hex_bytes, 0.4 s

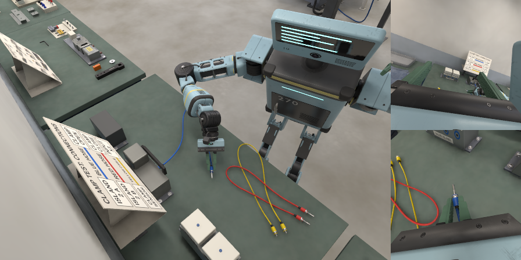R 28 961 607, 1 75 -66, -100 0 -1, 14. L 569 501 577, -80 7 -59, -59 -17 79, 110. Base. Camera 1025, -3 76 65, 100 4 0

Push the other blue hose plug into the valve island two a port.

C0062AA3250D6EFBAEFFF800800800800800800000800800800
